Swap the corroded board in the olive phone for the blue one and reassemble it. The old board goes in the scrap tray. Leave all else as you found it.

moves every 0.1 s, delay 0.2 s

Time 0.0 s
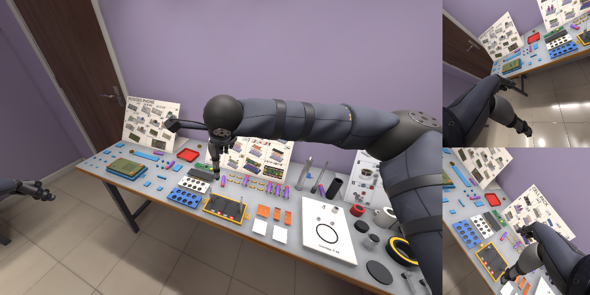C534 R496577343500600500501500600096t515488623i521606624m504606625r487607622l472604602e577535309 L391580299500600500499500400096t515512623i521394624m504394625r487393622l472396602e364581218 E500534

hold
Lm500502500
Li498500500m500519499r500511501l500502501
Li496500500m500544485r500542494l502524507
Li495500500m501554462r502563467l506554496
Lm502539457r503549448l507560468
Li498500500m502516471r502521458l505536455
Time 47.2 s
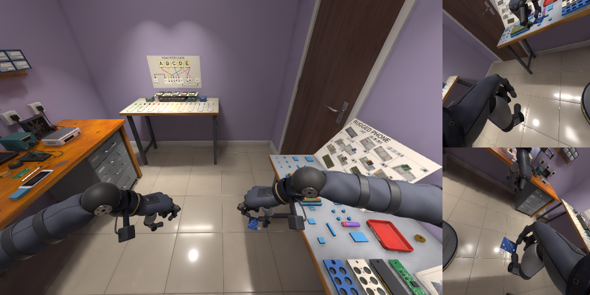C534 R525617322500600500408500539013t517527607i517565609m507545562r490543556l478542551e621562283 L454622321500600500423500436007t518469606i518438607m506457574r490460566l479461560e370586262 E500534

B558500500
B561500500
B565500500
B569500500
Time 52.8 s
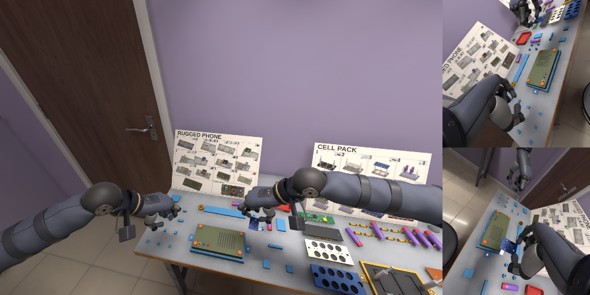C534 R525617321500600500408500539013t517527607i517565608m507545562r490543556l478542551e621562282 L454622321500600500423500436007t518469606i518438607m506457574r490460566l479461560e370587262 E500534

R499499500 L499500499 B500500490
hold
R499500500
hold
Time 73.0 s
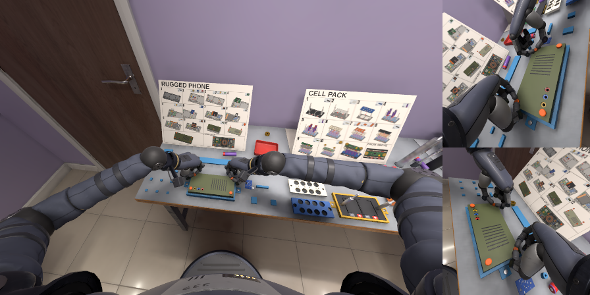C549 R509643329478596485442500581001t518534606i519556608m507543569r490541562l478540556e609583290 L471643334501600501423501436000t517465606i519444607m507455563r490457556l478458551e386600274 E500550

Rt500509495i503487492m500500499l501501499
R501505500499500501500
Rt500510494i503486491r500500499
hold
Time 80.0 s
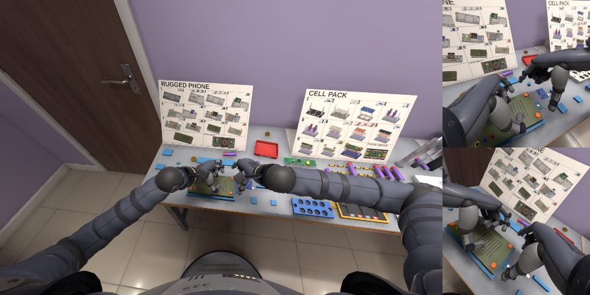C550 R514634324470595499481495598065t515492624i515601625m507543574r490540566l478539559e612588283 L499634323558581490478503403033t515486609i515421610m506456574r490460566l479461560e401619261 E500550

R506501494499510507500
R506502494499510507500
R506502494498510507500 L500500501
R506503493498510507500
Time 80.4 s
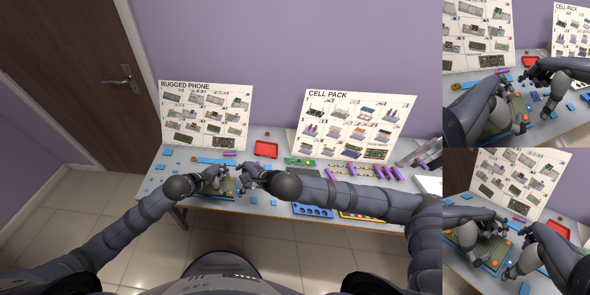C550 R516634322459591502498496600065t515492624i515601625m507543574r490540566l478539559e615591277 L505636321566575492488500401033t515486609i515421610m506456574r490460566l479461560e408625256 E500550

R507504493498509507500
R504503496499506505500
hold
hold
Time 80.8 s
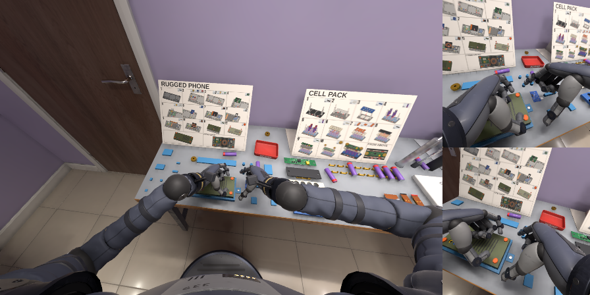C550 R518635319451587506512500599065t515492624i515601625m507543574r490540566l478539559e617593271 L505636321565575491487500401033t515486609i515421610m506456574r490460566l479461560e408625256 E500550

R500500500
hold
hold
R487504501 L506504499499499496500
R475509503e478518516 L511508498499499493500
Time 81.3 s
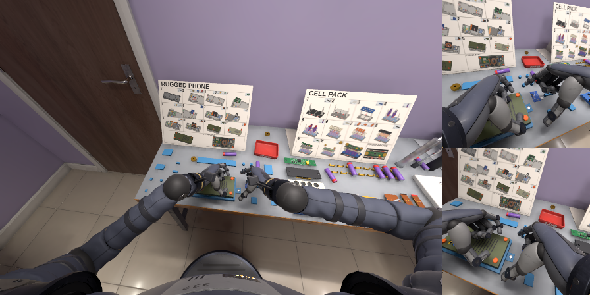C550 R518635319450586507513500599065t515492624i515601625m507543574r490540566l478539559e618593270 L505636321565575491487500401033t515486609i515421610m506456574r490460566l479461560e408624256 E500550

R478512502 L509510498499500495500
R490511502 L503509499
R497510500 L501507500
R498509499 L501506499
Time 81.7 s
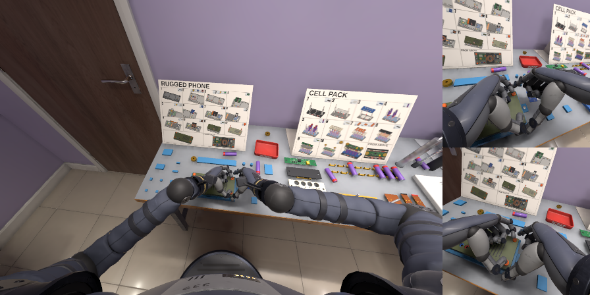C550 R511639320450587507513500599065t515492624i515601625m507543574r490540566l478539559e612598274 L509639320570571491488499401033t515486609i515421610m506456574r490460566l479461560e410626253 E500550

R498507500 L501505499
R499505501 L501506499i500499500
Ll499499500
Li500499500
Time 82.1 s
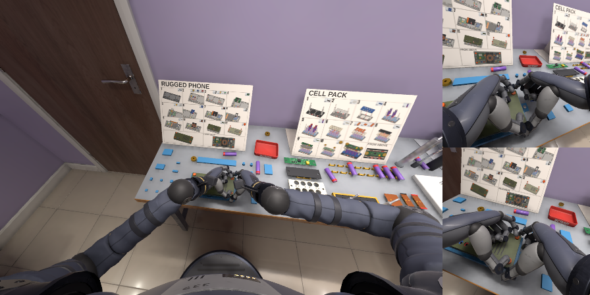C550 R510642320450586507513500599065t515492624i515601625m507543574r490540566l478539559e610600274 L509640321570571492488500401033t515486609i516421610m506456574r490460566l479461560e410626253 E500550

Rt500505500i500496500
Ri500495500 Li499499500
Rt500505500i500495500 Lt499500500
Rt500505500i500495500
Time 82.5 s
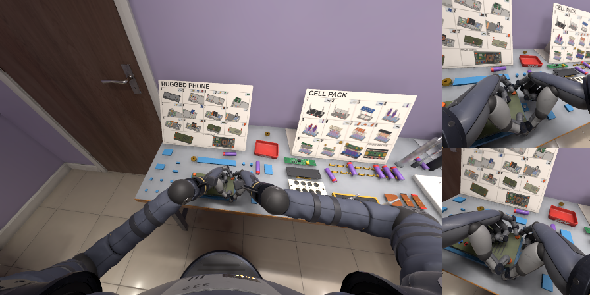C549 R510642320450586507513500599060t515495625i515598625m507543574r490540566l478539559e610601274 L509640321570571492488500401033t516486609i516421610m506456574r490460566l479461559e410626253 E500550

Rt499505500i500499500
Rt499501500i500499500
Rt500513501i501485501m500500499r500500499l501500499
Rt501528500i502470500m500500497r500500497l501500497
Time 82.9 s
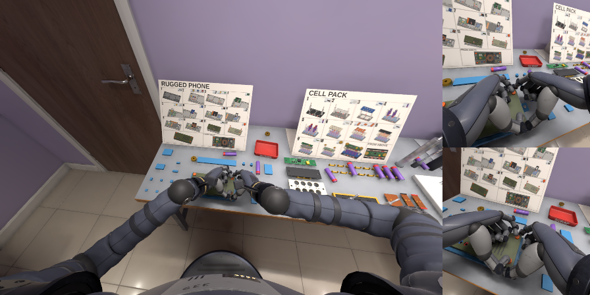C550 R510642320450586507513500599055t515499624i515596625m507543574r490540566l478539559e610601274 L509640321570571492488501401033t516486609i515420609m506456574r490460566l479461559e410626253 E500550

Rt502539497i503460497 Lt499500501
Rm500500497r500500497l501501497 Ll500501500
Rt502539496i503461496m500500497r500500497
Ri502461496m500500497r500500497l501501498
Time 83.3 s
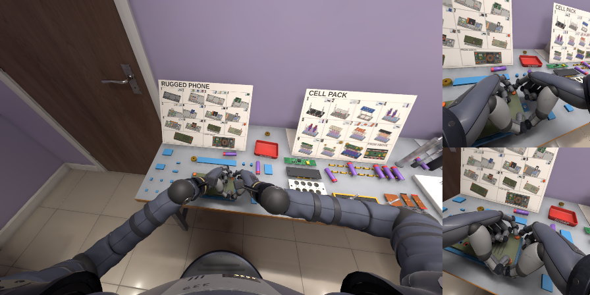C550 R510642320450586507513500599052t516501625i515593625m507543571r490540563l479539557e610601274 L509640321570571492488500401033t516486609i515420609m506456574r490460566l479461560e410626253 E500550

Rm500500497r500500497l500500498
Rt502541494i503458494m500500497l500500498 L501506499i499499501
Rt502543494i503456494m500500497r500501497l500500498 L501509500499500502500
Rt503544493m500500497l500501498 L501512500498500505500t498500500l500499500
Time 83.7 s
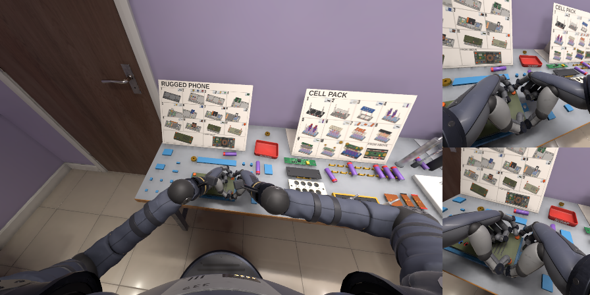C550 R510642320450586507513500599052t515502625i515593625m507544567r490540560l479540554e610601274 L509640321570571492488500401033t516486609i515420609m506456574r490460566l479462560e410626253 E500550

Ri504455493
Rm500501498r500501499l500501499
R500500501 Li499498502l501500501
Lt496501501
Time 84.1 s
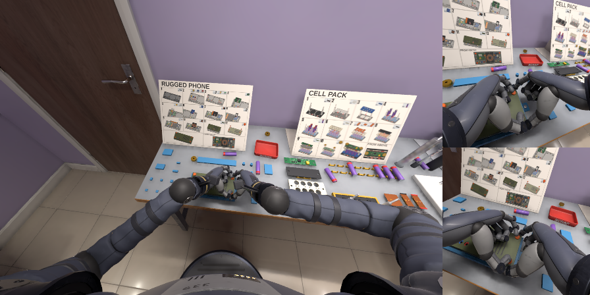C549 R510642321450586507513500599052t515502625i515594625m507544564r490541557l479541552e610601274 L509640321568573492488500401032t517486609i516421608m506456574r490460566l479461559e411626254 E500550

Rt502543493r499501499 Li498497503
L500511498498500501500
Li498496503l499500500
Lt495501501
